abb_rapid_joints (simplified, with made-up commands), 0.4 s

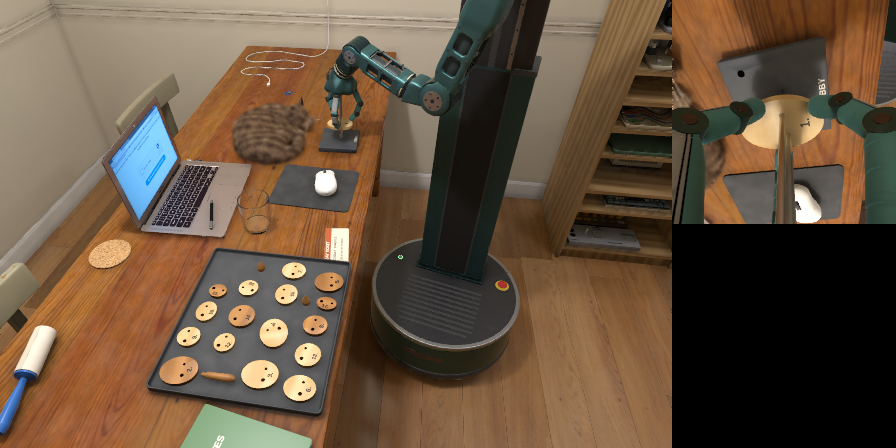R joints 103 11 99 -9 -71 -166, -31 -413 88, 0 0 -100, 45 89 0, 49, tips 0 -27 152, 28 16 151, -34 20 153. Torso joints 707. Base. Camera 1192 110 827, -68 -31 -67, -39 92 -2
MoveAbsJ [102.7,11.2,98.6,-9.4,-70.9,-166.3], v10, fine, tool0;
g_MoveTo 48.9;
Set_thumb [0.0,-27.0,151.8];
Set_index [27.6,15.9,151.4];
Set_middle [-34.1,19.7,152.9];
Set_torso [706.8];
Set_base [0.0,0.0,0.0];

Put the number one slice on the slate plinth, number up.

MoveAbsJ [102.6,11.1,98.6,-9.5,-70.8,-166.2], v10, fine, tool0;
g_MoveTo 70.3;
Set_thumb [0.0,-42.8,152.8];
Set_index [37.3,21.6,152.4];
Set_middle [-36.8,21.0,152.8];
